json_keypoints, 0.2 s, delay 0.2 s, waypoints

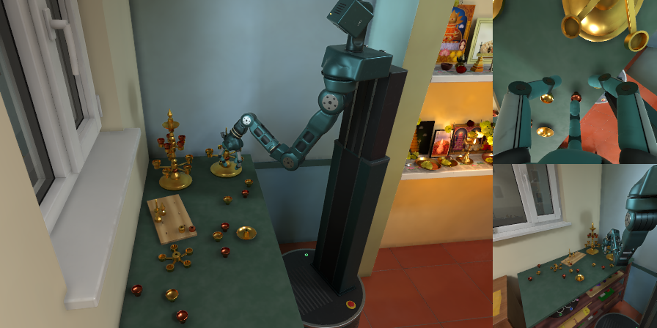R 336 -353 137, 0 0 -100, -92 39 0, 50, tips 0 -33 152, 29 17 152, -29 17 152. Base. Camera 980 967 1019, -41 -75 -51, -89 46 3
{"arm": {"points": [336.0, -352.2, 256.6, 368.3, -366.3, 136.6, 303.4, -339.2, 136.5], "thumb": [0.0, -33.3, 152.1], "index": [28.9, 16.7, 152.3], "middle": [-29.2, 16.9, 152.3]}, "base": [0.0, 0.0, 0.000]}

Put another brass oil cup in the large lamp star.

{"arm": {"points": [265.1, -315.4, 216.6, 295.9, -332.7, 96.6, 234.0, -298.8, 96.6], "index": [28.3, 16.0, 152.2], "middle": [-28.9, 16.3, 152.2]}}
